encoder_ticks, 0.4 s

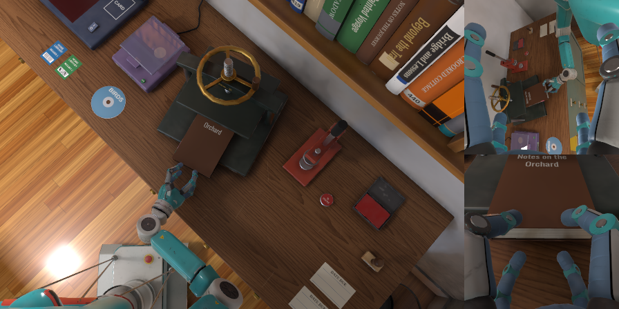R joints 9 28 -49 97 -45 -76 -132, 459 -302 65, 81 -46 -36, -57 -50 -65, 55, tips 0 -35 123, 35 0 123, 0 34 123, -34 0 123. L joints 95 38 -19 85 -51 94 -101, 326 48 716, -31 -78 -55, -95 30 10, 126, tips 0 73 123, 73 0 123, 0 -73 123, -73 0 123. Torso joints 631. Camera 240 -439 1285, 22 -1 -97, -2 -100 0
2150,2368,1496,3154,1537,1182,548,55,0,-35,123,35,0,123,0,34,123,-34,0,123,3127,2482,1835,3018,1469,3117,903,126,0,73,123,73,0,123,0,-73,123,-73,0,123,631

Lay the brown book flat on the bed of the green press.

2208,2394,1548,3120,1659,1230,498,55,0,-34,123,35,0,123,0,35,123,-35,0,123,3127,2481,1835,3017,1469,3117,902,126,0,73,123,73,0,123,0,-73,123,-73,0,123,631
